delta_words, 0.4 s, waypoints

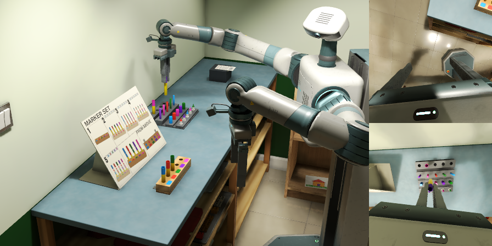R -97 819 2233, -1 100 1, 53 -1 85, 15. L 159 754 1255, 0 100 0, -4 0 100, 128. Base. Camera 1836, 0 43 90, 100 0 0

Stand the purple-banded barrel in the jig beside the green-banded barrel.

R right 19 down 15 near 166 tipnear 1 close 15 L right 0 tipaway 0 B500500500
